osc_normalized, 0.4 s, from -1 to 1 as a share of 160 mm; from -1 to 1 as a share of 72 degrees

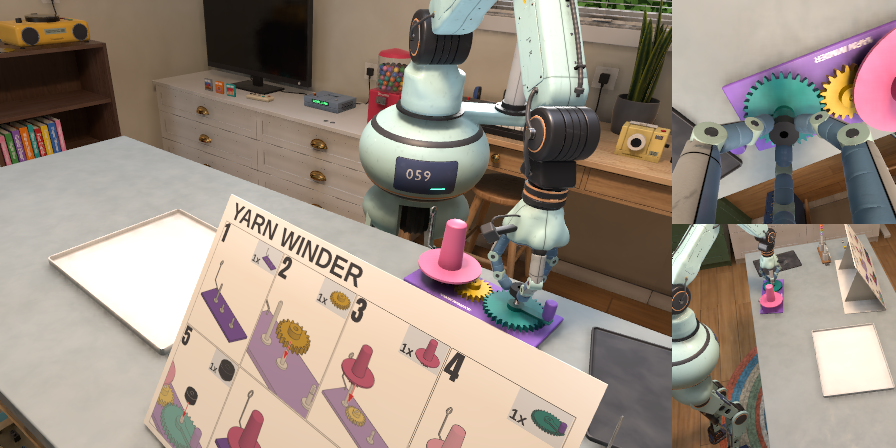R 528 129 66, 0 0 -100, -100 -1 0, 23, tips 0 -19 146, 17 10 146, -18 10 146. Base. Camera 1210 -110 515, -88 -8 -47, -11 99 4

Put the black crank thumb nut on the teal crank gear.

[0.001, 0.002, -0.055, 0.000, 0.000, 0.000, 0.87, 0.000, 0.000, 0.000, 0.000, 0.000, 0.000, 0.000, 0.000, 0.000, 0.000, 0.000, 0.000]
